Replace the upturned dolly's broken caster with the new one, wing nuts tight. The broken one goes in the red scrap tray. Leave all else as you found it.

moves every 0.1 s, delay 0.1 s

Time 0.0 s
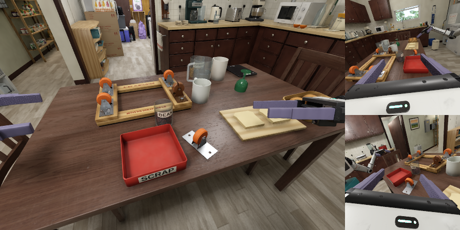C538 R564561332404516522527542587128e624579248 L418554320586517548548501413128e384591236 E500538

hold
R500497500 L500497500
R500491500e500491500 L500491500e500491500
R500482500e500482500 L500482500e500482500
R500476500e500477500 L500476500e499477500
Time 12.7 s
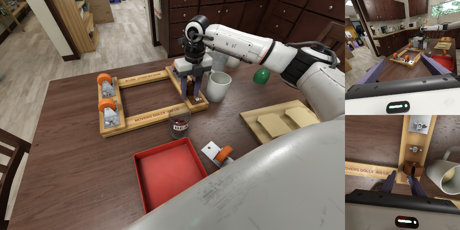C551 R519609364500600499594500533047e582550326 L384549271553517583584501446128e394586181 E471550

R497500481e507497498
R509500478
R517500477
R518500486
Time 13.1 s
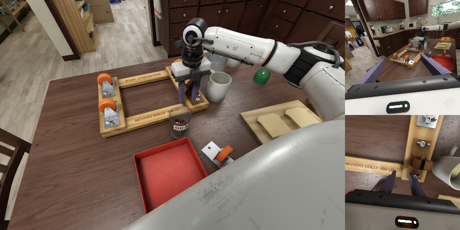C551 R520609356500600500594500534046e589549323 L384549271553517583584501446128e395586181 E471550

R515500498
R514500505
R515500509
R511500515
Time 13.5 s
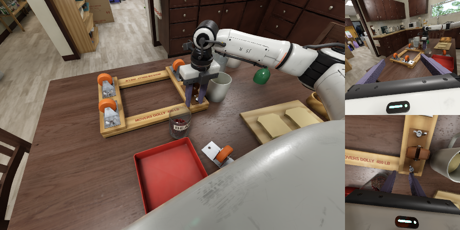C551 R525609354499600500594501534045e593549322 L384549271553517583584501446128e395586181 E471550

R504500519
R492500523
R483500524501500500500
R481500513
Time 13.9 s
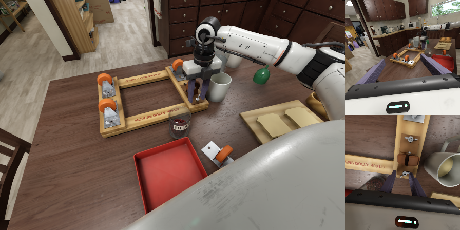C551 R526609362500600499594500533046e590549323 L384549271553517583584501446128e394586181 E471550

R485500501
R487499495
R486499491
R489499485
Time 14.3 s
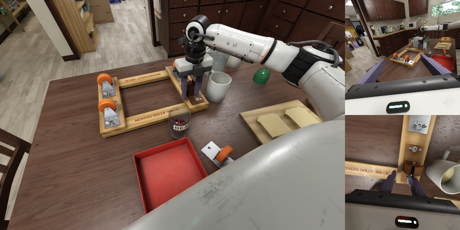C551 R519609364500600500594500533047e583549326 L384549271553517583584501446128e394586181 E471550

R496500480
R508500478
R517500477
R519500486
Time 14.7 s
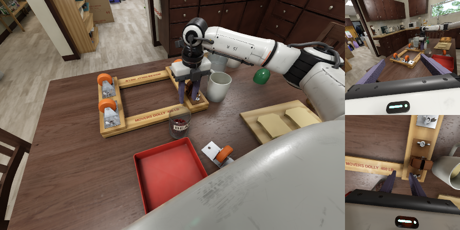C551 R519609357500600500594500534046e586550324 L384549271553517583584501446128e395586181 E471550

R515500498
R513501505
R514501509
R511500515
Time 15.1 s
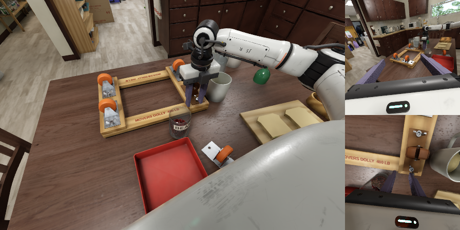C551 R525609354499600500594501534045e593549322 L384549271553517583584501446128e395586181 E471550

R504500520
R492499523
R483500523
R481500513
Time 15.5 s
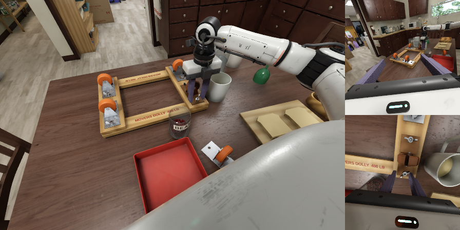C551 R526609362500600499594500533046e590549323 L384549271553517583584501446128e394586181 E471550

R485499502
R487499495
R486500490
R489500485
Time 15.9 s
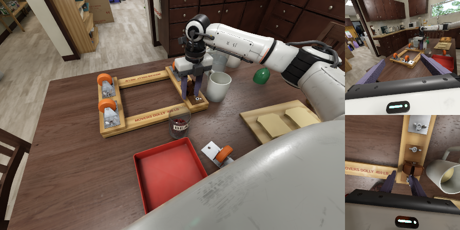C551 R519609364500600500594500534047e583550326 L384549271553517583584501446128e394586181 E471550

R496500480
R509500478
R517500477
R519500486
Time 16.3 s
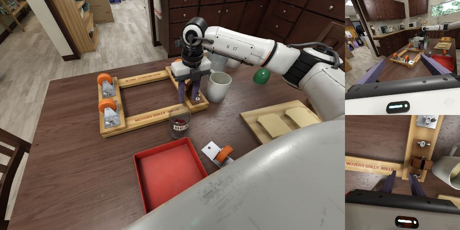C551 R519609357500600501594500534046e586550324 L384549271553517583584501446128e395586181 E471550

R516500498
R514500505
R513500509
R510500515
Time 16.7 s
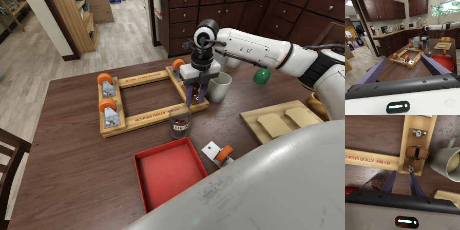C551 R526609355500600500594500534046e593549321 L384549271553517583584501446128e395586181 E471550

R504500519
R492500523
R483499523
R481500513
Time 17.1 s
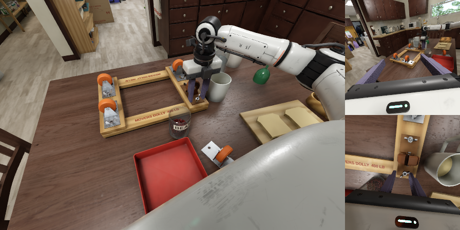C551 R526609362500600499594500533046e590549323 L384549271553517583584501446128e394586181 E471550

R484500502
R487499495
R486499491
R489500485
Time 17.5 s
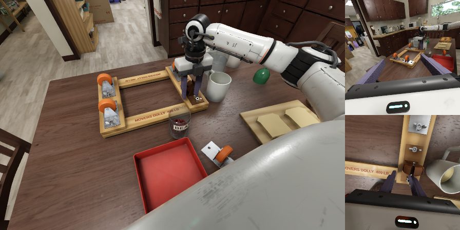C551 R520609364500600500594500533047e583550326 L384549271553517583584501446128e394586181 E471550

R496500480
R508500477
R517500477
R519500486
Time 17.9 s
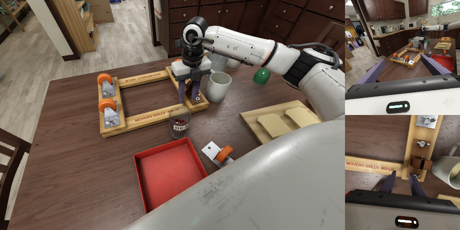C551 R520609355500600500594500534046e589550323 L384549271553517583584501446128e395586181 E471550

R515500498
R514500506
R514500509
R511500514
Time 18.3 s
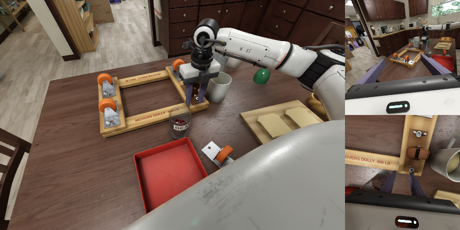C551 R526608355499600500594501534046e593549321 L384549271553517583584501446128e395586181 E471550

R505500518
R498500517
R494500512500501500500e491497505
R501502505500508500500
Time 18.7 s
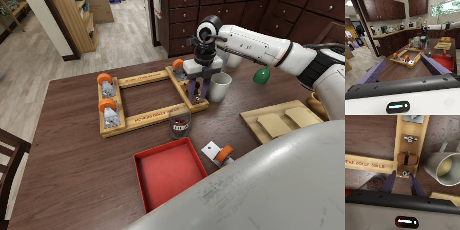C551 R527608361500600499594500533046e590549323 L384549271553517583584501446128e394586181 E471550

R509504500501515500484
R509506498501518500500
R503506499500517500500
R500504500500511500500
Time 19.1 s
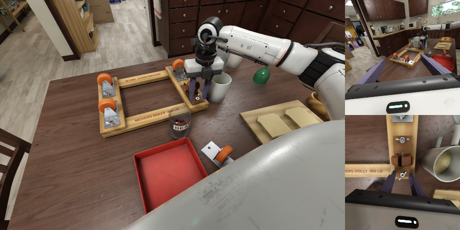C551 R529610362500600500599500516046e592549322 L384549271553517583584501446128e394586181 E471550

hold
R500500500500500500500
hold
hold
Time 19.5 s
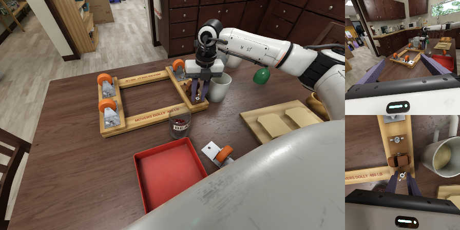C551 R529611362500600500600500506030e593549322 L384549271553517583584501446128e394586181 E471550

hold
R500500500500500500470
hold
hold
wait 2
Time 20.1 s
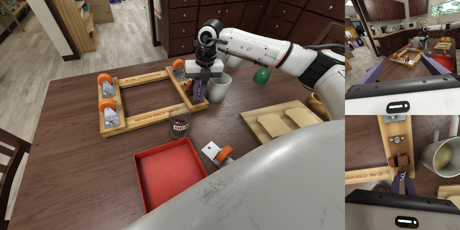C551 R529611362500600500600500506014e593549322 L384549271553517583584501446128e394586181 E471550

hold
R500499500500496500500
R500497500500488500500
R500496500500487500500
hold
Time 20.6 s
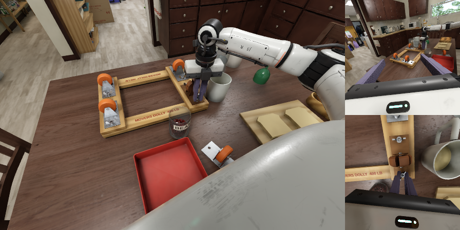C551 R529611362500600500599500514014e592549322 L384549271553517583584501446128e394586181 E471550

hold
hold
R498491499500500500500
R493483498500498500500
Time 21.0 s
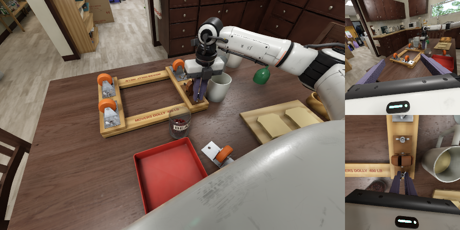C551 R529610362500600500598500520014e593549322 L384549271553517583584501446128e394586181 E471550

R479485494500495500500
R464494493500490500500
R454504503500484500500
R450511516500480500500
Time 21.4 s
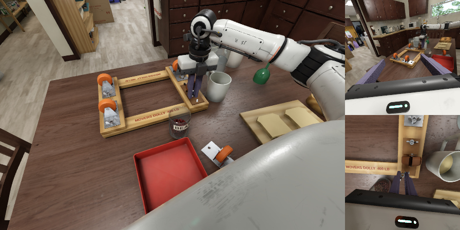C551 R520605360500600500596500528015e586548325 L384549271553517583584501446128e394586181 E471550

R453515524500479500500
R458517527501481500500
R468521524501485501500
R478527517501490501500
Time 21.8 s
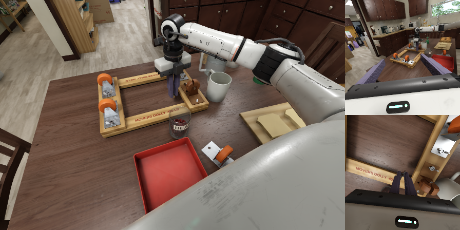C551 R498611370500600499582500557014e559550330 L384549271553517583584501447128e395586181 E471550

R489528510501495501500
R496526504
R500519502
R501512501501500500516
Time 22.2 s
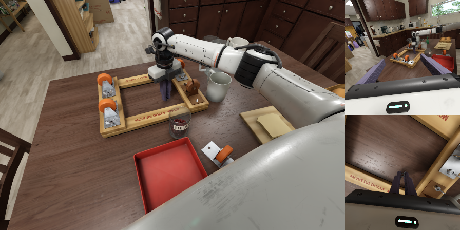C551 R494623373500600499578501563014e555554329 L384549271553517583584501446128e394586181 E471550

R500506500
hold
hold
hold
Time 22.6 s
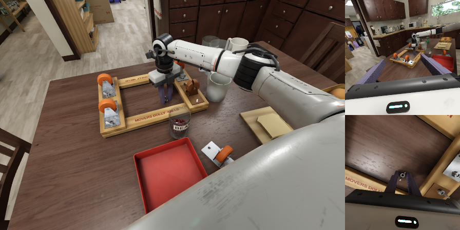C551 R494625373500600500578500563030e555555329 L384549271553517583584501446128e395586181 E471550

hold
hold
hold
hold
R501488500
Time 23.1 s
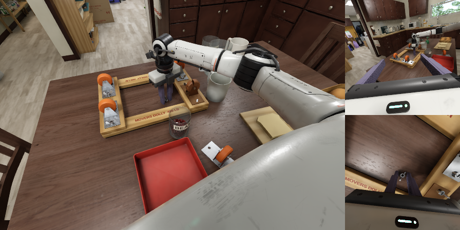C551 R494625373500600500578500563030e555555329 L384549271553517583584501446128e394586181 E471550

R501475501500502500500
R503463502500510500500
R505458503499520500500
R508459505499530500500
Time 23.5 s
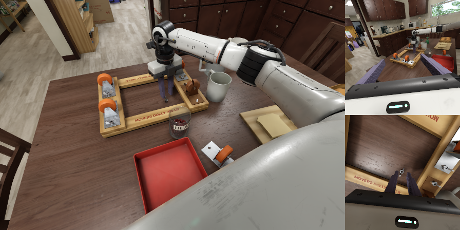C551 R495611374500600500587500550030e557549330 L384549271553517583584501446128e394586181 E471550

R510464506500536500500
R511469506500538500500
R511472506500538499500
R513474508499538499500
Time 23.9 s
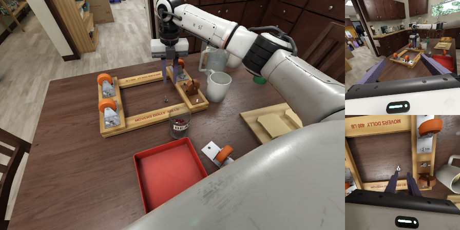C551 R499598376499600500600501504030e558544331 L384549271553517583584501446128e394586181 E471550

R516477509500538500500
R521485512500538500500
R525492514500537500500
R527497516500533500500
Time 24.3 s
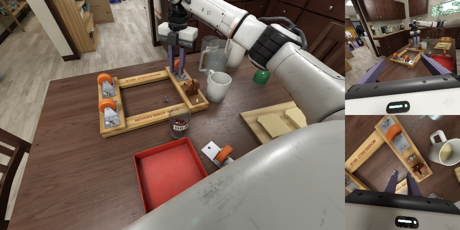C551 R507589381500600500586500449030e560540331 L384549271553517583584501446128e394586181 E471550

R527501516500528500500
R523508513500521499500
R518514510500515499500
R510514506
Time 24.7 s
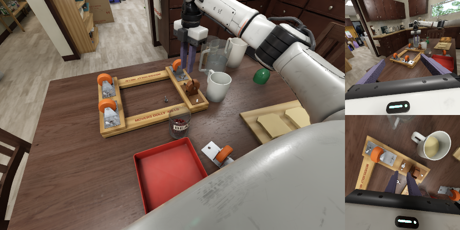C551 R518591387500600500560500420030e565540331 L384549271553517583584501446128e394586181 E471550

R503510502500502500500
R500506500
R500504500
hold
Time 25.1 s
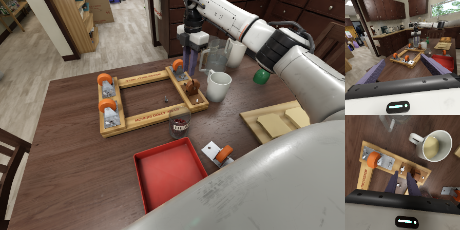C551 R520595388500600500557500418030e566542331 L384549271553517583584501446128e394586181 E471550

hold
hold
R500509500
R500518500
